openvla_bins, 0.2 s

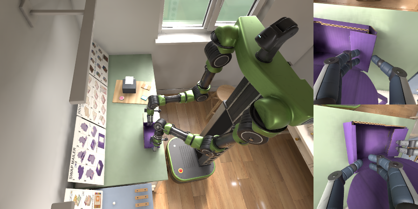R -63 149 1439, -11 90 42, 23 43 -87, 13, tips 0 -15 145, 12 15 147, -12 15 147. L -32 307 1357, -27 48 83, 9 88 -48, 26, tips 0 22 146, 12 -22 146, -12 -21 147. Base. Camera 1387, 6 -52 -85

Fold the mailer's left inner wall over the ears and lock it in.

127 130 132 128 128 128 52 128 129 128 128 128 128 128 128 128 126 127 129 123 126 133 51 128 128 128 128 128 128 128 128 128 128 128 128
